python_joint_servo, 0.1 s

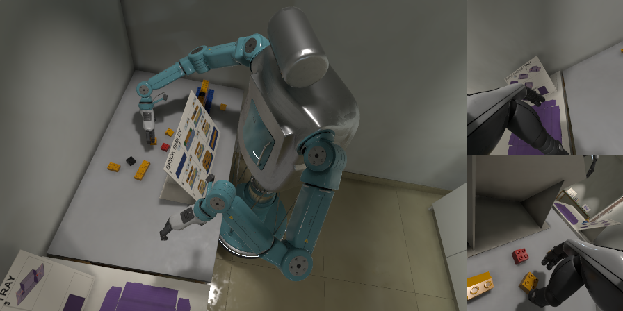R joints 41 46 -52 56 104 -61 -89, 463 -341 62, 0 1 -100, 26 97 1, 52, tips 15 13 124, 21 80 125, 4 80 125. L joints 41 44 -33 126 37 -97 47, 463 233 315, 0 0 -100, -100 0 0, 96, tips 15 12 123, 21 -106 124, 4 -106 125. Torso joints 385. Base. Camera 525 556 1232, -28 -48 -83, -93 35 11
right.servo_j([0.718, 0.794, -0.914, 0.983, 1.816, -1.064, -1.558])
right.gripper.move(0.052)
right.move_thumb(0.015, 0.013, 0.124)
right.move_index(0.021, 0.080, 0.125)
right.move_middle(0.004, 0.080, 0.125)
left.servo_j([0.723, 0.770, -0.569, 2.196, 0.639, -1.693, 0.814])
left.gripper.move(0.096)
left.move_thumb(0.015, 0.012, 0.123)
left.move_index(0.021, -0.106, 0.124)
left.move_middle(0.004, -0.106, 0.125)
torso.move(0.385)
base.move(0.000, 0.000, 0.000)

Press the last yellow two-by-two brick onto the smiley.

right.servo_j([0.718, 0.800, -0.918, 0.994, 1.810, -1.062, -1.547])
right.move_index(0.021, 0.081, 0.125)
